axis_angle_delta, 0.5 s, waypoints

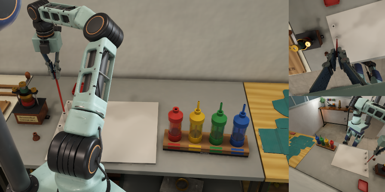R 321 509 277, -1 0 -100, 62 -79 -1, 7. Base. Camera -258 -501 1058, 57 52 -64, 65 -76 -3

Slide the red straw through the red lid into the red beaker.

position: 3.4 -6.9 8.5; rotation: -0.09 -0.09 -0.99 3.0; gripper: 0.7
